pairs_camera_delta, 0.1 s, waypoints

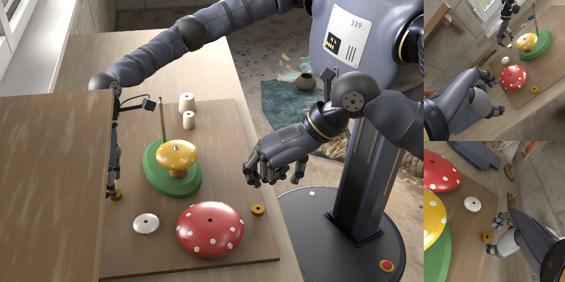R -230 99 1030, 1 77 64, -9 64 -77, 44, tips 15 17 124, 24 76 125, 6 76 125, -10 40 66, -22 39 60. L 118 69 820, 1 77 64, 100 0 -1, 54, tips 15 -12 124, 23 -81 125, 6 -81 126, -10 -40 66, -21 -39 59. Base. Camera 793, -1 -77 -64

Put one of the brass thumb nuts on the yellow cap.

R: position x=+0 y=+22 z=+19 rotation rx=-0.1 ry=+0.1 rz=+0.4 grip=-8 thumb thumb_x=+0 thumb_y=+4 thumb_z=+0 index index_x=+0 index_y=-4 index_z=+0 middle middle_x=+0 middle_y=-3 middle_z=+0 ring ring_x=+0 ring_y=+0 ring_z=+1 little little_x=+1 little_y=+0 little_z=-1 | L: position x=+0 y=-1 z=+0 grip=+1 thumb thumb_x=-1 thumb_y=+1 thumb_z=+0 index index_x=+0 index_y=-1 index_z=+0 middle middle_x=-1 middle_y=-1 middle_z=+0 ring ring_x=+0 ring_y=+0 ring_z=-1 little little_x=+0 little_y=+0 little_z=-1 | base forward=+0 left=+0 turn_left=+0.0
